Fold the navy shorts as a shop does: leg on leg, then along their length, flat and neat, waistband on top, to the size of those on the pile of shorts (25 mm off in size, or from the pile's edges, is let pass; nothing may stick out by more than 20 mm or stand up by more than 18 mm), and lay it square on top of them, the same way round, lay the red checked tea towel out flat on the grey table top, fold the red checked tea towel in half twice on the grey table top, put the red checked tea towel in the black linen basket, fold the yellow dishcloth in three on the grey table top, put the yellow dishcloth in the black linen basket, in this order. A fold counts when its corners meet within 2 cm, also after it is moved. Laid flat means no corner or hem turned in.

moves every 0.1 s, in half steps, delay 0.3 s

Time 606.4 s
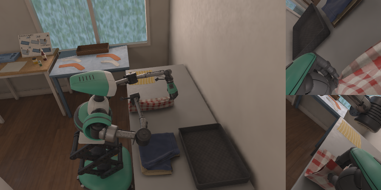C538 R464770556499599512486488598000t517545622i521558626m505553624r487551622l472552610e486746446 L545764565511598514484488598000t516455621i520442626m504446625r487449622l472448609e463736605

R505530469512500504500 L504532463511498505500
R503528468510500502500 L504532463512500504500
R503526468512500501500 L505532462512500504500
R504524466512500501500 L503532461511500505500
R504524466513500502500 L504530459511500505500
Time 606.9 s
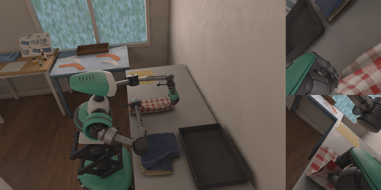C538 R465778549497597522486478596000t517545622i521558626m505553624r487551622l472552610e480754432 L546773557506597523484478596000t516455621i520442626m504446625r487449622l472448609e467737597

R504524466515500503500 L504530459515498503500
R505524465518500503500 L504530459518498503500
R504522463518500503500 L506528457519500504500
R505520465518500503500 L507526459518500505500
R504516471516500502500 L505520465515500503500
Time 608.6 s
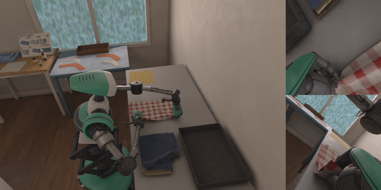C538 R467789533493588546487453587000t517545622i520557625m505553624r487551622l473553609e462760408 L549788538498588547486453587000t516455621i521442626m504446625r487449622l472448609e474736570

R500500500t499490501i500506500r500507500l501506500 Lt499509501i500494500m500496500r500495499l501494500
Rr500503500 Li500498500
hold
Li500501500
Rt500501500
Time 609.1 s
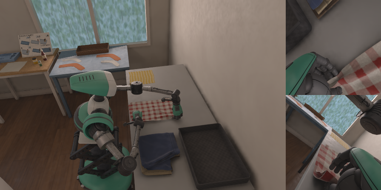C538 R467789533493588546487453587030t515524624i521570626m504569625r487568622l472569610e462760408 L549787538498588547486453587027t515474625i521432625m504433626r487435621l472432609e474736570

R498498499 L500498500
hold
R500498497 L500498497
L500498497
R500498500
L500498500
hold
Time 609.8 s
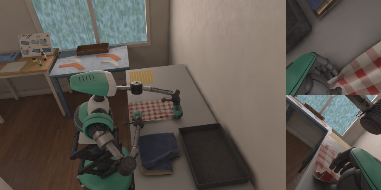C538 R467789533493588546487453587030t515525624i521570625m504569625r487570622l473572610e461760407 L549787538498588547486453587026t515474625i521433625m504433625r487432622l473430609e474736570

hold
R500498486t500498500i500502500m500502500r500502500l500502500 L499498492t500501500i500498500m500498500r500498500l500498500
R505498469500502500500e481480472 L499496480
R507492451498504499500i500501500 L499488470498500496500
R510484441496504499500 L498480464495500494500
R510474441493506500500 L496466468492498494500
R511464449488510499500 L494456474487494494500e501482523
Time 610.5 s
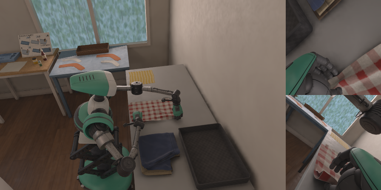C538 R468788530493588546488453588033t515523624i521571625m504571625r487571622l473573610e460758405 L549787536498588547486453587028t515475625i521431625m504431625r487431622l473429609e474736568

R514460466484518501500 L491454491487486494500
R515460482483524503500 L488458511488478496500
R521460491485526504500 L485460524487476498500
R526460491486526502500 L483462535484476498500
R529462494486526502500 L482464543484474498500
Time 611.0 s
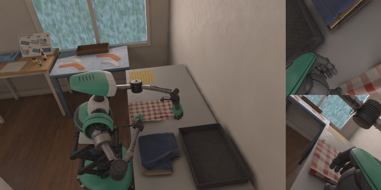C538 R471781516498592539495461592034t515523624i521571625m504571625r487572622l473574610e452748395 L548778529501591540479461590029t515475625i521431625m504431625r487430622l473429609e474733572

R531464498485528504500 L480466549486474500500
R534468500485528504500 L479470554488476499500
R538472502486528502500 L482474556488476499500
R538476502486528502500 L485482556486474500500
R537482504486528502500 L485488556486474500500
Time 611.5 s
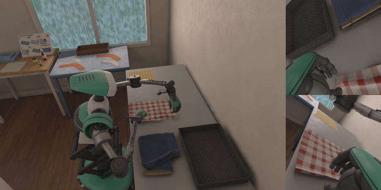C538 R480771513504597524522475594034t515523624i521571625m504571625r487572622l473574610e457742398 L542767539495596526456474586029t515475625i521431625m504431625r487430622l473429609e468734594

R535490505488528504500e535488530 L486494554490474498500e467504557
R537494507492528504500 L489498554492472494500
R537496507495526504500 L490498552493470493500
R537496507495526504500 L491500555493470495500
R540496506495528504500 L491500557493470495500
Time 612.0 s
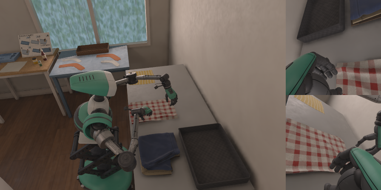C538 R490766514506599511547487587034t515523624i521571625m504571625r487572622l473574610e467740405 L538764553492599514436485575029t515475625i521431625m504431625r487430622l473429609e459736610

R543496506495528504500 L490500559495470494500
R543498506494528505500 L489498561495470494500
R543498506494528505500 L491498562493470495500
R544498507495528504500 L491500565493470495500
R544498507495528504500 L491500562495472494500
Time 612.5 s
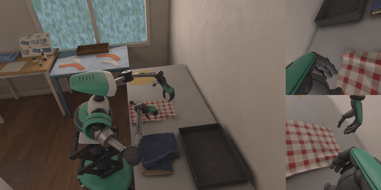C538 R501765515504600505568493573034t515523624i521571625m504571625r487572622l473574610e474739413 L536764568496600506416493555029t515475625i521431625m504431625r487430622l473429609e448738622

R537498504496522502500 L492500553495478494500
R528498502497516500500e512488518 L494498540495484497500e472494519
R513500502 L496500519498490499500
hold
R500500500500500500500
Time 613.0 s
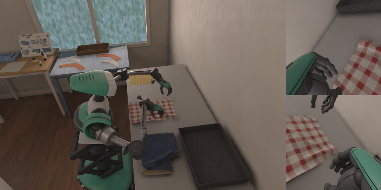C538 R511765517501600501583499556034t515523624i521571625m504571625r487572622l473574610e478738420 L534763582500600500406500534029t515475625i521431625m504431625r487430622l473429609e439738628

hold
R497498500t500503500i500498500m500498500r500496500l500498500 L496500502500502500500
R488498504500494500500i500499500m500499500l500496500 L481500509498508499500
R474500509500488500500t501512497i500494499m500497499 L462500515498514496500
R460502516500480500500t501500500i500499500m499500500 L437500524496522495500
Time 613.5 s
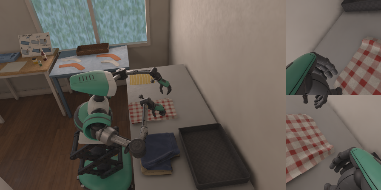C538 R513765517500600500585500553034t515523624i521571625m504571625r487572622l473574610e479737421 L533764585500600500405500530029t515475625i521431625m504431625r487430622l473429609e437738629

R449504520500474500500t501508498i500495499m500498499 L418502530493528493500
R445508522500472500500t499496502i500500501m500499501 L409504529493532493500
R445510522500470500500t500502500i500499500m500499500 L408504523493534493500
R447514519499470502500t501510498i500494499m500497500 L410506517493536493500
R449514520499470502500t500497500i500501500m500499500 L410508513493536493500
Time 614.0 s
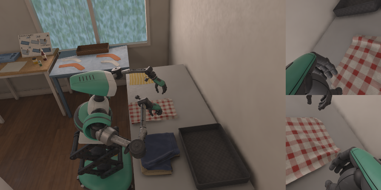C538 R505766520501600500577500564024t516529623i521567625m504569625r487568622l472570610e479738421 L521764589504600497410505544029t515475625i521431625m504431625r487430622l473429609e423738636

R451514521500470500500t499494501 L411508505491534491500
R452516520500470500500 L411510498491534491500
R452520520500472500500e503506507 L410516493492534494500
R453524521499476502500 L412522487490534498500e432476489
R459526520499476502500 L412526482488532496500e442486486
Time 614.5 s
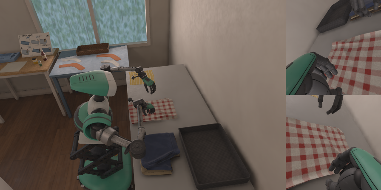C538 R492769525500600500556500583022t515530624i521566625m504567625r487568622l472570610e479741422 L498766593511599489429515569029t515475625i521431625m504431625r487430622l473429609e397730640

R459530520500476500500 L416532477488532496500e449490486
R460532518500478500500 L418536474490532498500
R464536516500478500500 L421542469490530498500
R467536516500478500500 L427544465491530496500
R470536515502480501500 L431542463492528497500
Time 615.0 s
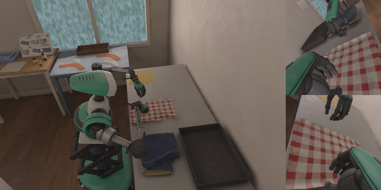C538 R478776531500600499533501594026t515526624i521567625m504567625r487568622l472570610e480745426 L473773587511597477456526586029t515475625i521431625m504431625r487430622l473429609e377723635

R476530513500484500500 L444534468494522498500
R484522508500488500500 L461524475494516498500
R492512504 L480514486
R497504500
hold
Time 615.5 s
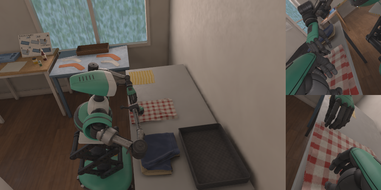C538 R470785535500600499515501599026t515526624i521567625m504567625r487568622l472570610e480749429 L455783578508594468478533592029t515475625i521431625m504431625r487430622l473429609e372722633

hold
R499508502 L498506499
R496518502 L496516499
R496522502 L494520498
R496520502 L496518499
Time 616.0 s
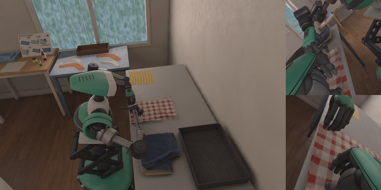C538 R470787535500600499514501599026t515526624i521567625m504567625r487568622l472570610e480750429 L454785577508594467480534592029t515475625i521431625m504431625r487430622l473429609e372722633

R497512500 L496510499
hold
hold
hold
L500500500
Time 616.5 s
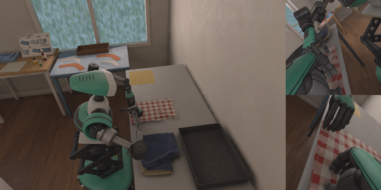C538 R469791536500600499514501599026t515526624i521567625m504567625r487568622l472570610e480752429 L453789577508594467480534592029t515475625i521431625m504431625r487430622l473429609e372722633

L500502500
L500504500
L500504500
L500504500
L500504500t500501500
L500504500
hold
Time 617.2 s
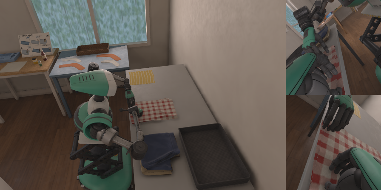C538 R469791536500600499514501599026t515526624i521567625m504567625r487568622l472570610e480752429 L453789577508594467480534592029t515475624i521431625m504431625r487430622l473429609e372722633

Lt501503500
L501504498
Lt501504501
hold
Lt500505501
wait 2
Lt500506501
hold
R500502500
Lt500506501
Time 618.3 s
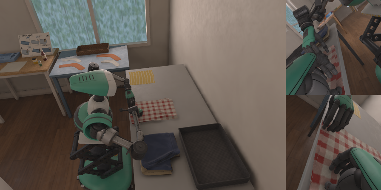C538 R469791536500600499514501599026t515526624i521567625m504567625r487568622l472570610e480752429 L453790577508594467480534592028t515474624i521431625m504431625r487430622l473429609e373722634

R500502500
R502502501 Lt500507501
hold
R500502500
R498502499500498500500 Lt500507502
R500502497 Lt500508502
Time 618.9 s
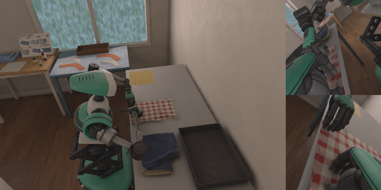C538 R469792536500600499514501599026t515526624i521567625m504567625r487568622l472570610e479753429 L453790577508594467480534592029t515474624i521431625m504431625r487430622l473429609e373722634

R500502493500498500500
R501502491500498500500
R501502491500496500500
R500502493 L499504502
R500502490499498502500 Lt500509501
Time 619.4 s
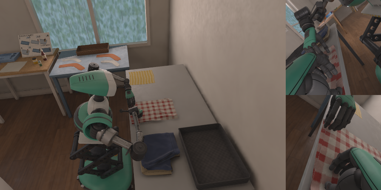C538 R469792534500600499513501599026t515526624i521567625m504567625r487568622l472570610e479753428 L453789577508594467480534592029t515475625i521431625m504431625r487430622l473429609e373722633

R500500490499498502500
R501500491500498500500i500499500 Lt500509500
R500502493500498500500
R500502497500498500500
Rt500498501
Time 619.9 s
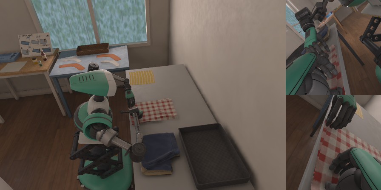C538 R469792532500600499510501599026t515527624i521568625m504567625r487568622l472570610e478752425 L453789577508594467480534592029t515475625i521431625m504431625r487430622l473429609e373722633

hold
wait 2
R500486500500502500500 L503484502
R500470500500504500500 L508464506499498502500
R501460506500506500500 L521448515499490502500t500499500
R500460510500506500500t500500499 L535446527499478502500t500494500
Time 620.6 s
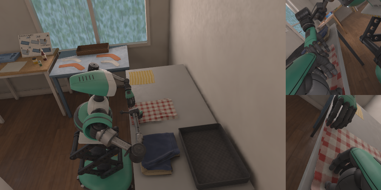C538 R469792531500600499510501600026t515527625i521567625m504567625r487568622l472570610e477752424 L453789577507594467480534592031t515477624i521431625m504431625r487430622l473429609e372722633

R502466514500506500500 L552452541500470500500t500493500
R504472515500506500500 L563462549500468500500
R505480518500506500500t500501500 L571470552500472500500
R503484520500506500500 L574476552500472500500
R503488520500506500500 L576482549501472498500
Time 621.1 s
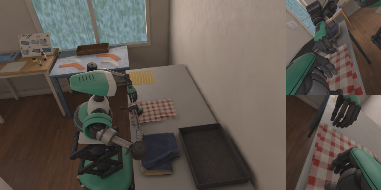C538 R469783534500600499515501599027t515526624i521567625m504567625r487568622l472570610e480748428 L462777584512594468465534587031t515477625i521431625m504431625r487430622l473429609e371721633

R502490521501506498500 L579486544501472498500
R500492524501506498500 L583490534501472498500
R498496528500506500500 L589494526501470498500
R496500534500506500500 L591500517501472498500
R494502540500506500500 L592506511501476498500
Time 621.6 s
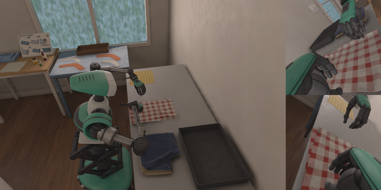C538 R470779539500600500520500598026t515527624i521567625m504567625r487568622l472570610e483747435 L482771597520594472444534575030t515476625i521431625m504431625r487430622l473429609e381724636

R493504544500508500500 L593510507501476498500
R493508549500508500500e511496554 L593514504501476498500
R489512554500506500500 L592518501501478498500
R487512557500506500500 L590524497501480498500
R487514560500506500500 L589528495503480500500
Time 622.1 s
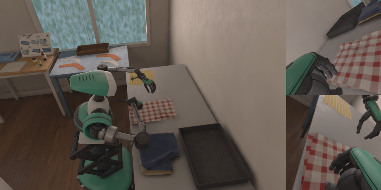C538 R469779548500600499526501597026t515527624i521567625m504567625r487568622l472570610e485748444 L504772602525594477429534561030t515476625i521431625m504431625r487430622l473429609e394730639

R487516560500506500500 L587532491503478500500
R486520561500506500500 L586534485501480498500e572524482
R485522560501506498500 L583536483501482498500
R487518550501506498500 L568530484502484497500
R490514535 L546526486502488497500
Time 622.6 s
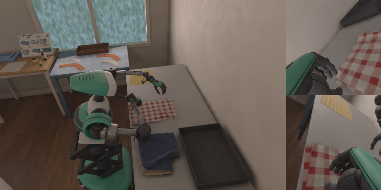C538 R466783563499600498531502595026t515527624i521567625m504567625r487568622l472570610e486748461 L529778602529594482418534546030t515476625i521431625m504431625r487430622l473429609e414740638

R496506517 L523512492
R497502505
L500500500
L498500499502500501500
hold
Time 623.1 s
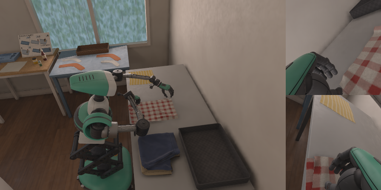C538 R463787575500600498535502594026t515527624i521567625m504567625r487568622l472570610e484750473 L544785599532594486414535536030t515476625i521431625m504431625r487430622l473429609e427744634

hold
hold
L500500500
R500502500 L500504500
R500510503 L500512500
R502516504 L498516499
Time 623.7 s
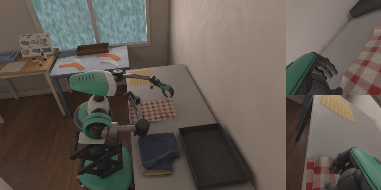C538 R463788575500600499535501594026t515527624i521567625m504567625r487568622l472570610e484750473 L544785599531594487413534537030t515476625i521431625m504431625r487430622l473429609e427744634

R501516506 L498516499
R499512504 L501512498
hold
hold
hold
